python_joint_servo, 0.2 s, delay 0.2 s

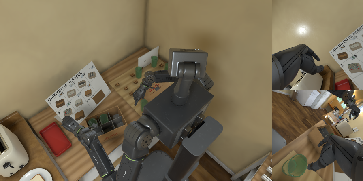R joints 26 43 -52 113 70 -63 -49, 376 -82 1003, 7 2 -100, -9 100 2, 43, tips 12 1 105, 12 77 105, 5 37 62, -8 34 56, -18 32 50. L joints -23 31 16 129 -2 -33 37, 473 377 1157, 70 14 -70, -69 -15 -71, 9, tips 13 -24 104, 13 -55 105, 6 -37 62, -9 -34 56, -18 -33 50. Torso joints 933. Base. Camera -174 449 2173, 44 -40 -81, -67 -74 0
right.servo_j([0.447, 0.744, -0.907, 1.964, 1.229, -1.105, -0.850])
right.gripper.move(0.043)
right.move_thumb(0.012, 0.001, 0.105)
right.move_index(0.012, 0.077, 0.105)
right.move_middle(0.005, 0.037, 0.062)
right.move_ring(-0.008, 0.034, 0.056)
right.move_little(-0.018, 0.032, 0.050)
left.servo_j([-0.393, 0.539, 0.283, 2.257, -0.042, -0.577, 0.647])
left.gripper.move(0.009)
left.move_thumb(0.013, -0.024, 0.104)
left.move_index(0.013, -0.055, 0.105)
left.move_middle(0.006, -0.037, 0.062)
left.move_ring(-0.009, -0.034, 0.056)
left.move_little(-0.018, -0.033, 0.050)
torso.move(0.933)
base.move(0.000, 0.000, 0.000)

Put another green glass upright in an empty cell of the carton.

right.servo_j([0.396, 0.854, -0.863, 1.991, 1.301, -1.092, -0.834])
right.move_ring(-0.008, 0.033, 0.056)
right.move_little(-0.018, 0.032, 0.049)
left.servo_j([-0.391, 0.539, 0.282, 2.256, -0.043, -0.579, 0.646])
left.move_middle(0.005, -0.037, 0.063)
left.move_ring(-0.009, -0.033, 0.056)
left.move_little(-0.018, -0.033, 0.049)
